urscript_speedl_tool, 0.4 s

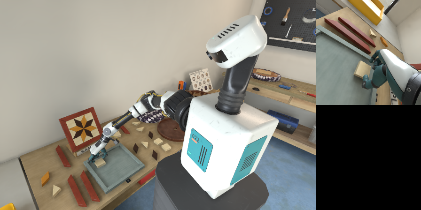R -316 843 759, -1 100 -1, -77 -1 -64, 29, tips 16 17 110, 16 78 111, 7 43 72, -10 40 64, -22 39 57. Base. Camera 884, 3 48 88, 100 -7 0

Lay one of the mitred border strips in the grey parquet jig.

speedl(in_tool([0.084, 0.147, -0.018, 0.03, 0.00, -0.02]), a=5)
rq_move(196)
set_thumb([0.000, -0.011, 0.000])
set_index([-0.001, -0.003, -0.001])
set_middle([0.000, 0.002, -0.001])
set_ring([-0.002, 0.000, 0.000])
set_little([0.002, 0.000, 0.000])
set_base([0.000, 0.000, 0.000])
